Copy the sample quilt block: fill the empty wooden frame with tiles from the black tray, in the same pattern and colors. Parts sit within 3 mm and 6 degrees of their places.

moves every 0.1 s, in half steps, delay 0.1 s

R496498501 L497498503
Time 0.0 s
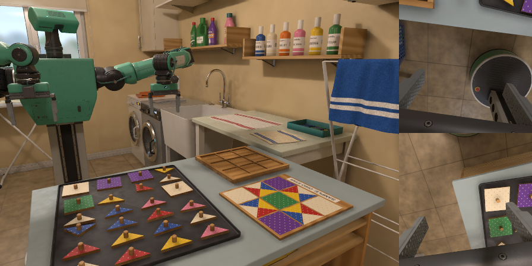C515 R360548473501600500590500544110e269488454 L460557547500600501411500455110e476496638

Re502512496
R499498501e503524492
R499500501e503526492
L497498500
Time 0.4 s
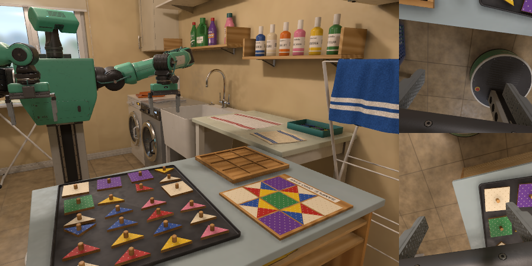C515 R360548473500600500590500544110e269490454 L460557547500600501411500455110e476496639

hold
hold
hold
B501502502
B504507508
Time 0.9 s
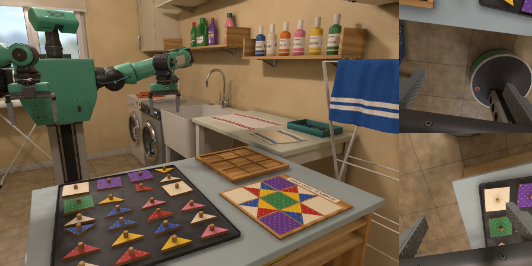C515 R360548473500600500590500544110e269492453 L460557547500600501411500455110e476496638

B508516516
B513526526
B518536535
B522544543
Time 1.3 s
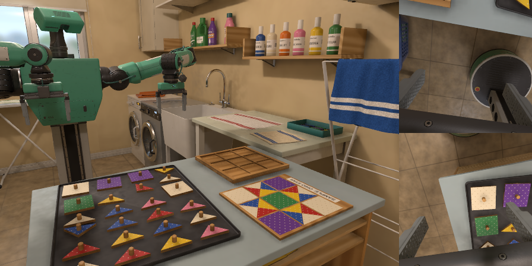C515 R375548475501600500587499549110e282492451 L470557555500600501413501450110e481495645

B524550549
B526556555
B528560559
B530563563
